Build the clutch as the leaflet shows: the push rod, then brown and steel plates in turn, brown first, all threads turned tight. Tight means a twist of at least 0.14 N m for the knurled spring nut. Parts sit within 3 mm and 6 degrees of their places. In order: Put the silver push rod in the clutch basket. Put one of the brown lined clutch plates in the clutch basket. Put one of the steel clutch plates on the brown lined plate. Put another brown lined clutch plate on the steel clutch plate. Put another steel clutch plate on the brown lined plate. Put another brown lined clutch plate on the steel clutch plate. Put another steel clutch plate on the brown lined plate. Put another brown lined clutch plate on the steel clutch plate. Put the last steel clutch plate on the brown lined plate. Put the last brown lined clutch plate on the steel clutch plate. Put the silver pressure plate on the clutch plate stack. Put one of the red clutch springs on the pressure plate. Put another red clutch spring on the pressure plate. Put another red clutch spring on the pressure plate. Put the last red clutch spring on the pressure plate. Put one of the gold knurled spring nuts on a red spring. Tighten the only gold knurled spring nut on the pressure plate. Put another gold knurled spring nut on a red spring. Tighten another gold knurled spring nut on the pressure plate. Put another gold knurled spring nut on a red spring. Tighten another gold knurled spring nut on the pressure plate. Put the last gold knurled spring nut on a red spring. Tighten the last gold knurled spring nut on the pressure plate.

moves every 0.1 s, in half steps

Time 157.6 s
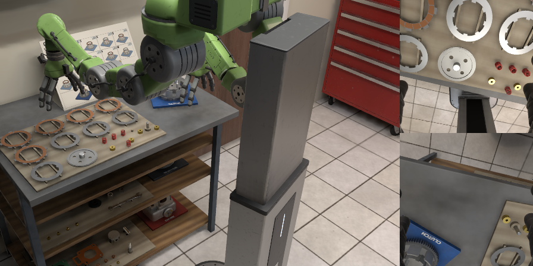C534 R505704619500600500442500418126t518426647i518574647m482574647r482426647e546667559 L387691584500600500558500582126t518574647i518426647m482426647r482574647e439646530

R501498498 L502498497
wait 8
Lt500502499i500498499m500502500r500498500
Lt500514492i500486493m500503500r500497500
Lt500520488m500515505r500485505
Lt500519488i500486493m500515504r500485504
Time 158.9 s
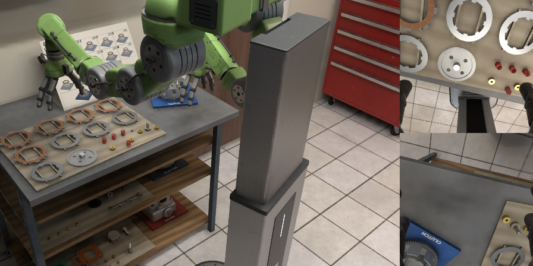C534 R505704619500600500442500418126t518426647i518574647m482574647r482426647e546667559 L387691584500600500558500582126t518589638i518414641m482433649r482567649e439646530

Lt500511492i500487492m500515504r500485504
Lt500506496i500487491m500515503r500485503
Lt500503497i500488491m500515502r500485502
Li500491492m500515501r500485501
